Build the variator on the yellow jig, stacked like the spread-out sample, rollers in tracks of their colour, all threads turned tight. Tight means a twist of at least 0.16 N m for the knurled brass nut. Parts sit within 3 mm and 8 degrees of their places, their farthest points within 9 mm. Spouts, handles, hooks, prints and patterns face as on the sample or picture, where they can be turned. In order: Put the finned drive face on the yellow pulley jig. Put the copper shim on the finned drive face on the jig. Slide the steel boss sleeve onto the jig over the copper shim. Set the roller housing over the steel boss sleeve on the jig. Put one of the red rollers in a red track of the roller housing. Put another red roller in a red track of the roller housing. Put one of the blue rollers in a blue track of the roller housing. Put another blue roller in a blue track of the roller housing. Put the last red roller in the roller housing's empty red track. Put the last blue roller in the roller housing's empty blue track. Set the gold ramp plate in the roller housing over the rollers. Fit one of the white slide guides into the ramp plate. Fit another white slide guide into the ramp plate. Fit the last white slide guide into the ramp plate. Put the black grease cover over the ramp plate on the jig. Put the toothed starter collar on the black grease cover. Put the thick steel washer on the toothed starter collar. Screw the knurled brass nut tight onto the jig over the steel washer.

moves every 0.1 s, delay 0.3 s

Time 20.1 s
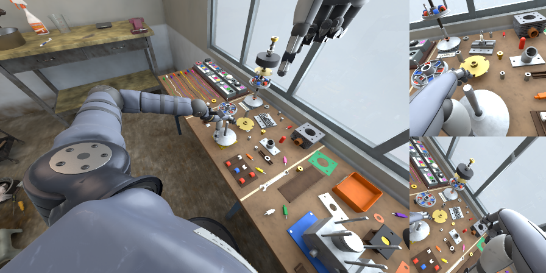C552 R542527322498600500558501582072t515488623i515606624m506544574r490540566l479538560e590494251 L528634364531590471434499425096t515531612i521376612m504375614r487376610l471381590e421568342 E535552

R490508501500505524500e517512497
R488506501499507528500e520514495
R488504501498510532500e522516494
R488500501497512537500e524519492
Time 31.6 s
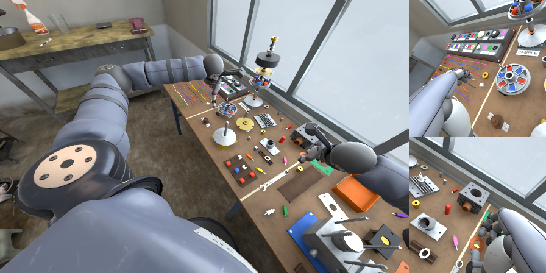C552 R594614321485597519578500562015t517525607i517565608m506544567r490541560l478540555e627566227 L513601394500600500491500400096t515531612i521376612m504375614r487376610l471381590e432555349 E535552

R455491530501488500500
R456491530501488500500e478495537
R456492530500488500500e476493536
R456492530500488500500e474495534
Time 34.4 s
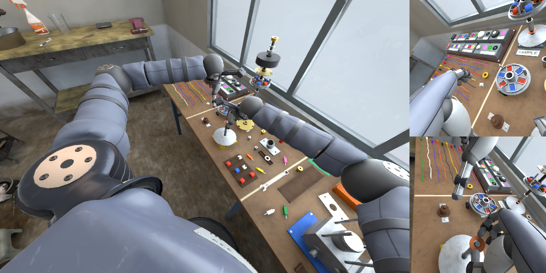C552 R527618366473596505518500598015t517525607i518565608m506544568r490541560l479540554e588569276 L513601394500600500491500400096t515531612i521376612m504375614r487376610l471381590e432555349 E535552

R500518500
R500525500
R500529499
R500529500e494512498
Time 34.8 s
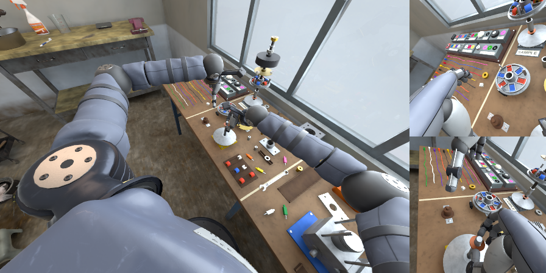C552 R527624366464593507518500598014t517525606i518565608m506544568r490541560l479540554e589576273 L513601394500600500491500400096t515531612i521376612m504375614r487376610l471381590e431555349 E535552

R500524500e494509499
R500518499e496508498
R500512499e497506499
R500509500
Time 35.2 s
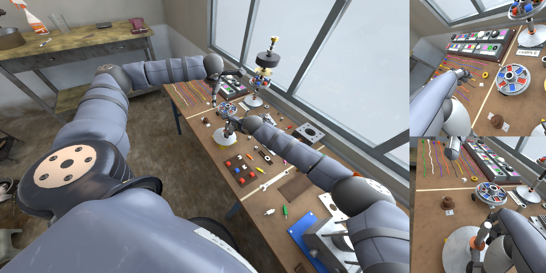C552 R527636366464593507517500598014t517525606i518565608m506544568r490541560l479540554e586581272 L513601394500600500491500400096t515531612i521376612m504375614r487376610l471381590e431555349 E535552

R500505500
hold
hold
Ri500497499
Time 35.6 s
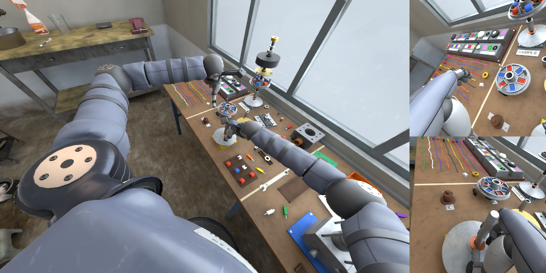C552 R527640366464593507518500598014t517525606i518565608m506544568r490541560l479540554e585583272 L513601394500600500491500400096t515531612i521376612m504375614r487376610l471381590e431555349 E535552

Ri500499500
Rt500499500i500501500
Rt500497500i500502500
Rt500496500i500504499
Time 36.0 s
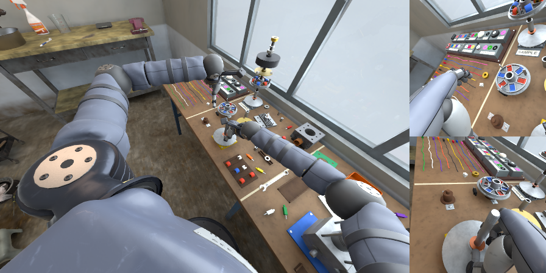C552 R527640366464593507518500598014t517526606i518565609m506544568r490541560l479540554e585583272 L513601394500600500491500400096t515531612i521376612m504375614r487376610l471381590e432555349 E535552

Rt499494500i499508499m500500501r500500501l500500501
Rt499496500i499508499m500499503r500499503l500500502
Ri499505500m500499505r500499504l500500503
R500499500r500499503l500500502
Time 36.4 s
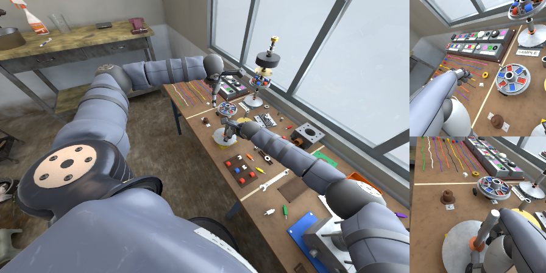C552 R527640366464593507518500598021t517521606i517570608m506544568r490541560l479540555e585583272 L513601394500600500491500400096t515531612i521376612m504375614r487376610l471381590e432555349 E535552

R500494500m500500503r500500502l500500502
R500489499r500500502
R500487499
R500488500l500499501
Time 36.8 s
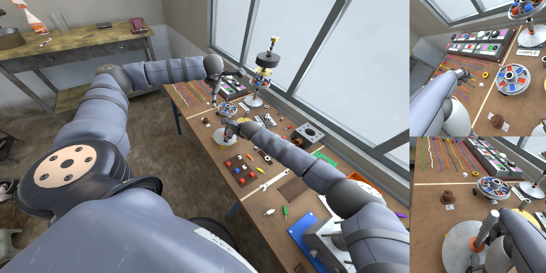C552 R527639366464593507518500598025t516519606i516575608m506543573r490540564l478540558e585583272 L513601394500600500491500400096t515531612i521376612m504375614r487376610l471381590e432555349 E535552

hold
R500497500
hold
hold
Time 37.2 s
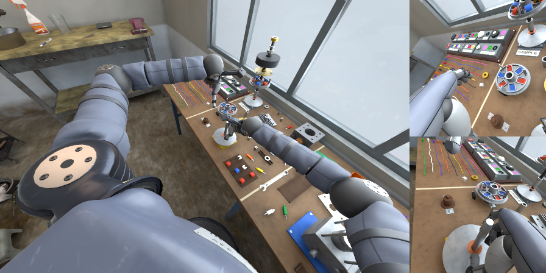C552 R527635366464593507518500598025t516519606i516575608m506543574r490540566l478539559e586581272 L513601394500600500491500400096t515531612i521376612m504375614r487376610l471381590e432555349 E535552

hold
Lt500498501i499503502m500508502r500501500
Lt501493505i497508506m500538503r499518505l500505504
Lt502488508i496514509m501568485r500564497l503536516
Lt498485509i496515509m502564465r502576471l507570500
R500500500 Lt500488506m502538461r504555454l507570467
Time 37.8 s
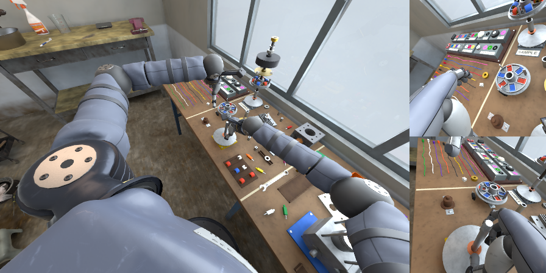C552 R527634365464593507518500598025t516519606i516575608m506543574r490540566l478539559e587581272 L513601394500600500491500400096t515530613i520378613m504382615r487377611l471381591e432555349 E535552

Lt501493503r502520462l504538454
Lt501498501l502508473
Lm500501497l500500490
R500499500 L501500500t499491501i499504501r500500498l500500496
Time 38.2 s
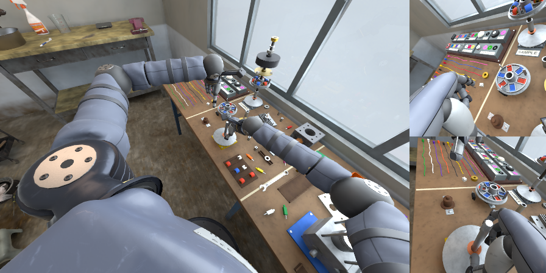C552 R527634366464593507518500598025t516519606i516575608m506543574r490540566l478539559e587581272 L513601394500600500491500400075t515514622i516393623m506455580r489458577l478460579e432555349 E535552

R500494500 L504500501500501499500t500488502i500512502
R500487500 L509501503500501497500t500487501i500514501
R500475499 L519507507500502495500t500488500i500513500
R500463499e508481503 L530514510499504494500t500489500i500511500
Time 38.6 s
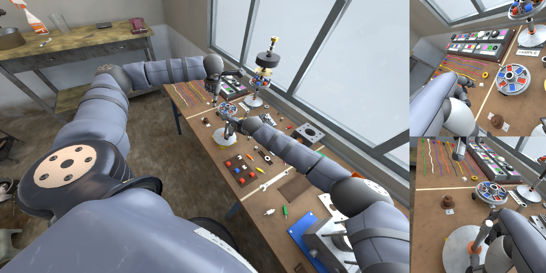C552 R527634366464593507518500598025t516519606i516575608m506543574r490540566l478539559e587580272 L513601394500600500491500400065t515507624i515397625m506457575r490460567l478461560e432555349 E535552

R503454498e511474503 L538519513499505492500t500489500i500513500
R507452495e514472501 L542521515499505491500t500488500i500512500
R517460486499500497500 L543522515499505491500t500490500i500505500
R527470476499500493500 L544522514499505491500t500503500i500501500
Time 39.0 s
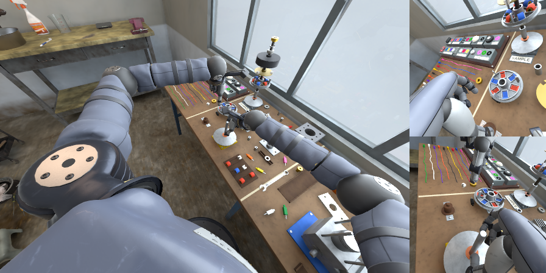C552 R527622365464593507518499598025t516519606i516575608m506543574r490540566l478539559e590573273 L523605397507600498486499401041t515492625i515415625m506457575r490460566l478461559e439558350 E535552

R535482470498500492500 L545521515499504491500t500498499i500507499m500500499r500500499
R539491468498500492500 L545522515499504491500t500498500i500503500e538512499
R540495467498500492500 L544522515499504491500t500495500
R539495466498500491500e529488472 L541523515499505492500t500494499i500505499
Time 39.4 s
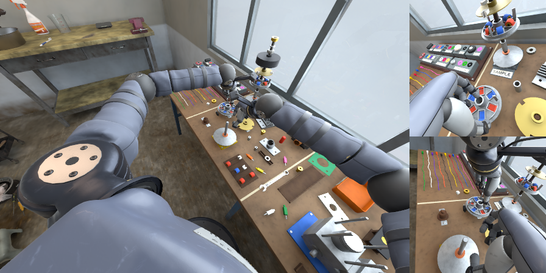C552 R534607360468595507518499598025t516519606i516575608m506543574r490540566l478539559e598566270 L540614403518598495480499402028t515483625i515423625m506457575r490460566l478461559e450563351 E535552

R539495466498499491500e527487471 L532526512498504492500t501487497i501514497m500500497r500500497l501499498
R539496466497499492500e525488470 L521529508499503493500t499500500i500499500m500500501r500500501l501500500
R539496467497500492500e525489466 L510524504500502496500t499504501r500500501
R538495467498500492500e521488467 L503516502
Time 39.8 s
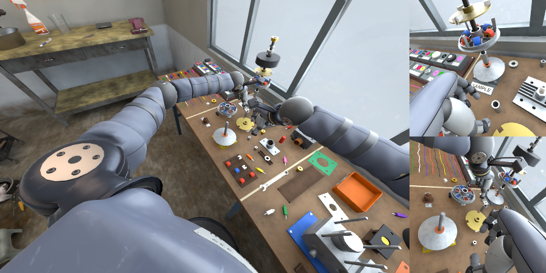C552 R553603344482598504518499598025t516519606i516575608m506543574r490540566l478539559e614560256 L560625410531595490472499404020t515478624i515430625m506457573r490460565l478461559e471571349 E535552

R535495470498500492500 L500507501
R530497473498500493500
R521499482499500495500 L500500500
R512502490499500497500
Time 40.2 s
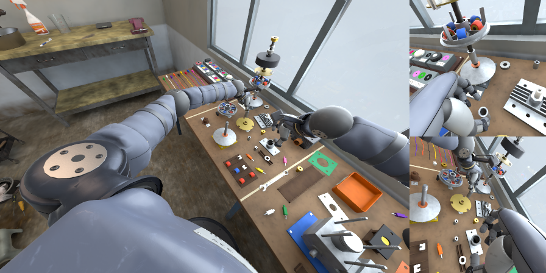C552 R570601330494600502518499598025t516519606i516575608m506543574r490540566l478539559e623555242 L565634412535593488470500405022t515479624i515427625m506457574r490460566l479461559e476575347 E535552

R505502496
hold
hold
L500503499500500499500
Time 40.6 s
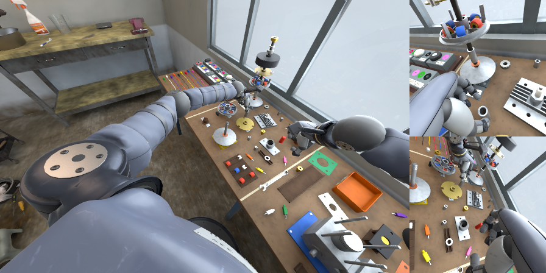C552 R578601323500600500518500598025t516519606i516575608m506543574r490540566l478539559e626554236 L565634412535593489470500405023t515480624i515427625m506457575r490460566l479461559e476575347 E535552

L500507499
L500511499
L500511500
L500510500
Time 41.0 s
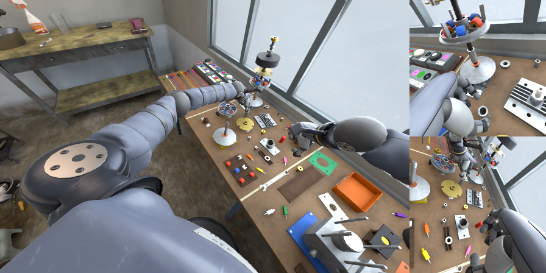C552 R578601323500600500518500598025t516519606i516575608m506543574r490540566l478539559e626554236 L565635411536593489470500405023t515480624i515427625m506457575r490460566l479461559e476576347 E535552

R500500500 L500508500
L500504500
hold
hold
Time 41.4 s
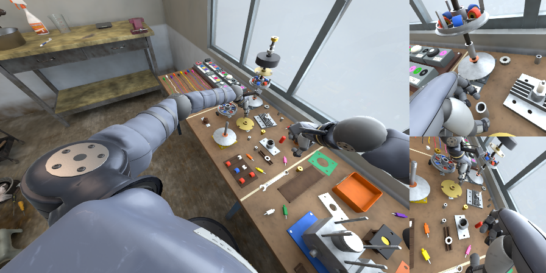C552 R578601323500600500518500598025t516519606i516575608m506543574r490540566l478539559e626554236 L565639411536593489470500405023t515480624i515427625m506457575r490460566l479461559e477577346 E535552

hold
Lt501495500i500503500
Li500504500
Lt500495500
Lt500496500i500504500
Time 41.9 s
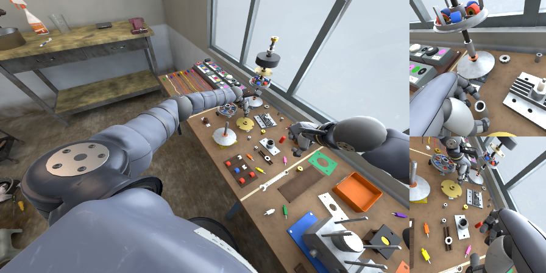C552 R578601323500600500518500598025t516519606i516575608m506543574r490540566l478539559e626554236 L565640411536593489470500405023t515480624i515427625m506457575r490460566l479461559e478578345 E535552

Lt500496500
Lt500496500i499504500
Lt500496500i500504500
Lt500496500i500504500
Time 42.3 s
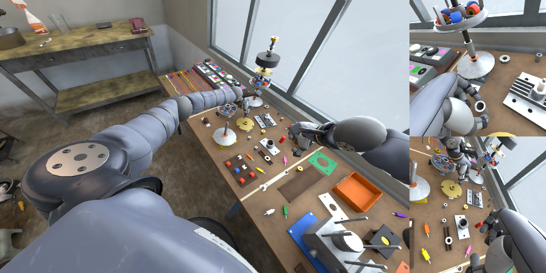C552 R578601323500600500518500598025t516519606i516575608m506543574r490540566l478539559e626554236 L565640411536593489470500405013t515473624i516432625m506457574r490460566l479461559e478578345 E535552

Lt500496500i500504500
Lt500501500i500502500
Lt500494498i501506498m500500499r500500499
Lt501486495i502513495m500500497r500500497l500499498
L500499500t502480493i503518494l501500497
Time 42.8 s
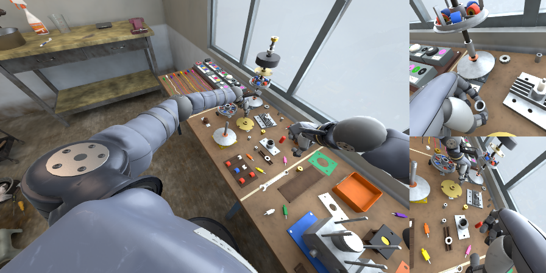C552 R578601323500600500518500598025t516519606i516575608m506543574r490540566l478539559e626554236 L565640411536593489470500405008t515469625i515436626m506457574r490460566l479461559e477578345 E535552

L500494500m500500497r500500497l501500497
L500486499500501500500m500500497r500500497l501499498
L498474497500503500500i502517494m500500497r500500497l501500498
L494464493500505500500m500500497r500500497l500500498
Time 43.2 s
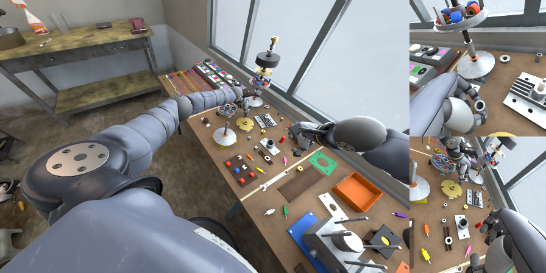C552 R578601323500600500518500598025t516519606i516575608m506543574r490540566l478539559e626554236 L565640411536593489470500405005t515467624i516437625m506457572r490460563l479461557e477577346 E535552

L485462484500507500500
L477467473500508500500t503483494m500500497r500499497l500500498e452486509
L471472466499508500500e448486506
L469475464499508500500m500500497l500499498e450487502
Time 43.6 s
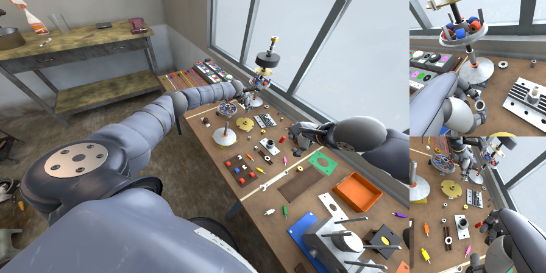C552 R578601323500600500518500598025t516519606i516575608m506543574r490540566l478539559e626554236 L563628409535593487465501406005t515467624i516437625m506456568r490460560l479461554e467573349 E535552

L469477463499508500500
L470477463499508500500m500499498r500499499l500499499
L470477463499508500500
L469477463499509500500
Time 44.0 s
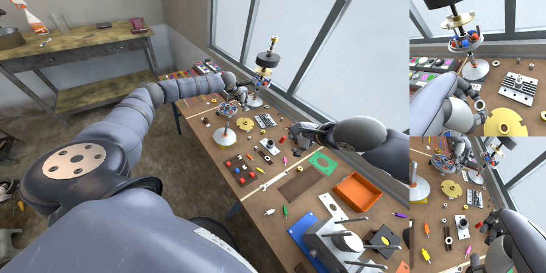C552 R578601323500600500518500598025t516519606i516575608m506543574r490540566l478539559e626554236 L551616395534593484455501411005t515467623i516437625m506456565r490459557l478460552e446567350 E535552

L469477463499509500500m500499499r499499499l500499499
L470478463499509500500
L474486467499509500500e468488488
L478495473499509500500e475490489
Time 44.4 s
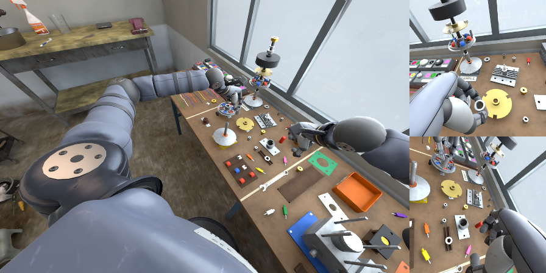C552 R578602323500600500518500598025t516519606i516575608m506543574r490540566l478539559e626554236 L539607381532593480446501416005t515467623i516437625m506455563r490458557l478459551e432564348 E535552

L487505484499506500500
L495511495
L500509499t504483494r500499500
hold
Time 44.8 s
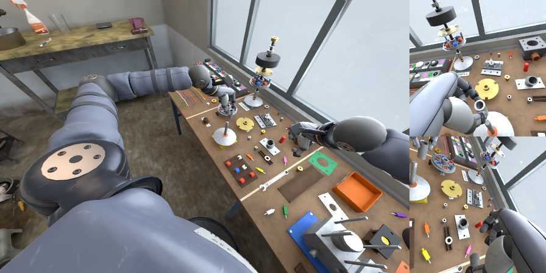C552 R578601323500600500518500598025t516519606i516575608m506543574r490540566l478539559e626554236 L527601366529593476435501424006t515467623i516437625m506455563r490458556l478458551e417559342 E535552

L501500500500501500500
L500499500
hold
hold
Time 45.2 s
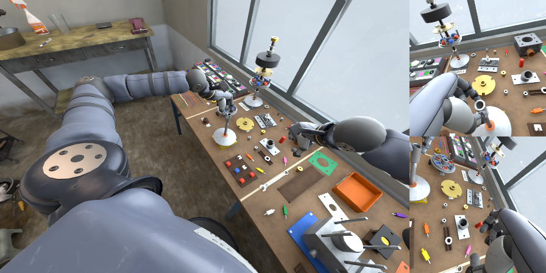C552 R578602323500600500518500598025t516519606i516575608m506543574r490540566l478539559e626554235 L526604365529592475434500425006t516467624i516437625m506455563r490457556l478458550e417560342 E535552

hold
L499503500502500499500
L498507499503500498500
L498511499
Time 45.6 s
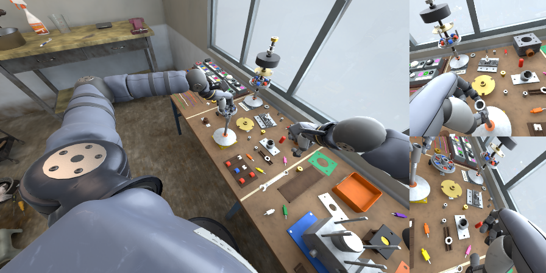C552 R578601323500600500518500598025t516519606i516575608m506543574r490540566l478539559e626554236 L527604365529592475433500425006t516467624i516437625m506455563r490457556l478458550e417560342 E535552

L499514500
L500522500
L500528500
L500532500
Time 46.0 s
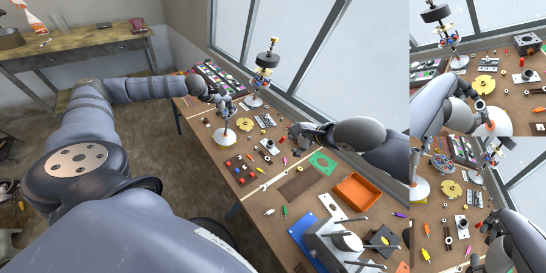C552 R578601323500600500518500598025t516519606i516575608m506543574r490540566l478539559e626554236 L526609365530593477433503426006t516467624i516437625m506455563r490457556l478458550e416561341 E535552

L500532500
L500529500
L500523499
L499515500
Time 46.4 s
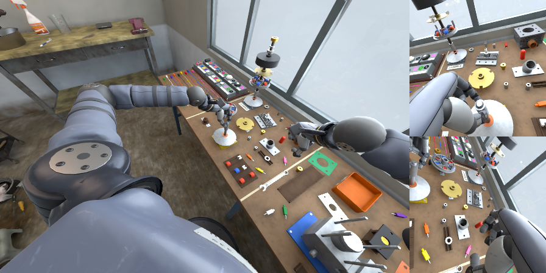C552 R578601323500600500518500598025t516519606i516575608m506543574r490540566l478539559e626554236 L526622366530593477433503426006t516467624i516437625m506455563r490457556l478458550e417566341 E535552

L499509500
L500505499
hold
L500500500
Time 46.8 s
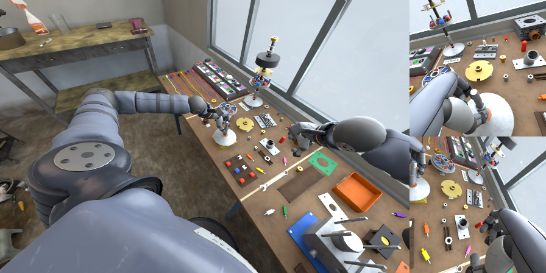C552 R578601323500600500518500598025t516519606i516575608m506543574r490540566l478539559e626554236 L526629366530592477433503426006t516467624i516437625m506455562r490457556l478458550e418569340 E535552

hold
Lt501487496i501514495
Lt500496499i500505499
Lt500501500i500499500
Lt500502500i501498500
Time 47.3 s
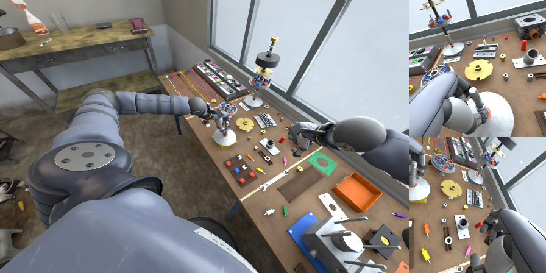C552 R578601323500600500518500598025t516519606i516575608m506543574r490540566l478539559e626554236 L526630365530593477433503426006t516467624i516437625m506455563r490457556l478458550e418569340 E535552

Lt500503500i501497500
Lt500504500i500496500
Lt500506500i500495500m500501505r500502504l501501503
Lt499505500i499497500m500502507r500501503l500501503
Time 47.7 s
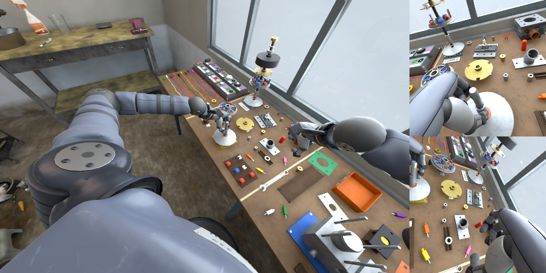C552 R578601323500600500518500598025t516519606i516575608m506543574r490540566l478539559e626554236 L526630365530593477433503426009t516469624i516435625m506455562r490457556l478458550e418569340 E535552

Lt499504500i499498500m500502507r500502506l501502506
Lm500500506r500500504l500501503
L500499500m500500505r500500504
L500494500m500500502r500500502l500500502
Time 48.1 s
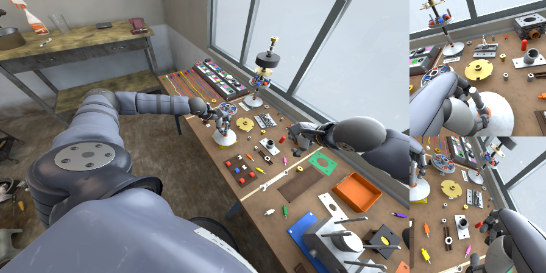C552 R578601323500600500518500598025t516519606i516575608m506543574r490540566l478539559e626554236 L526630365530593477433503426017t516475624i515430625m506456568r490458559l478460553e418569340 E535552

L500489500m500500502r500500502
L500487499r500500502
L500488499l501500502
L500492500r500501501
